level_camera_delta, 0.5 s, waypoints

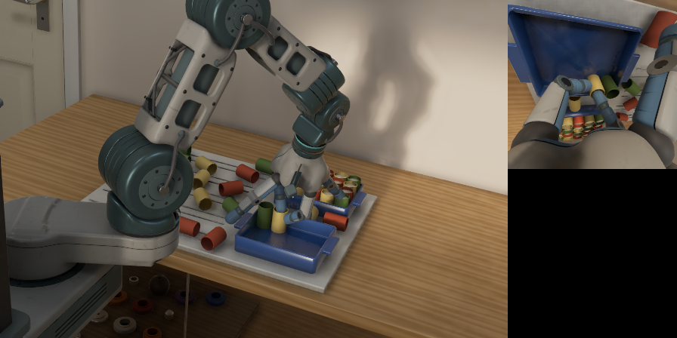R 123 694 1236, -13 96 25, -48 -28 83, 9, tips 0 -14 157, 123 0 139, 0 14 157, -123 0 139. Base. Camera 764, 4 44 90, 100 -9 0

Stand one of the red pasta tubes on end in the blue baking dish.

R508484503492525499530t500485500i500500500m500515500r500500499 B500500500
